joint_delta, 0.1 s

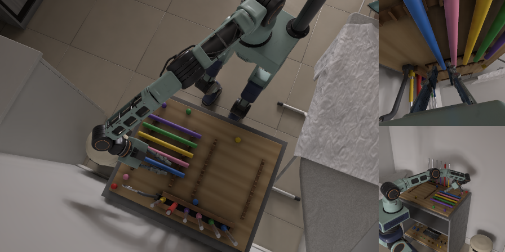R joints 7 80 -23 36 60 95 50, 656 28 75, -16 69 -71, -97 -23 0, 28. Torso joints 394. Base. Camera 647 159 1100, -17 -14 -97, -60 80 -1

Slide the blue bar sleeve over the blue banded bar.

R504524505483500490497500 B500500500
